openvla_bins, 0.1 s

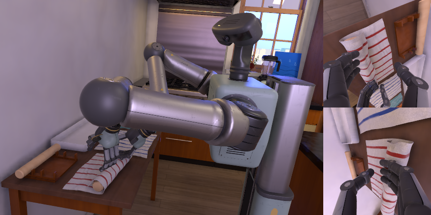R -194 193 1033, -76 59 28, 63 77 11, 13, tips 0 -16 145, 23 15 147, 0 15 146, -23 15 146. L -241 187 885, -42 78 46, -72 -60 36, 83, tips 0 51 145, 23 -49 147, 0 -49 147, -23 -49 147. Base. Camera 545, 8 -96 -27

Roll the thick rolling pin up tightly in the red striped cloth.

128 128 128 128 128 128 31 128 128 128 128 128 128 128 128 128 128 128 128 132 128 126 123 120 113 169 128 128 128 128 128 128 128 128 128 128 128 128 128 128 128
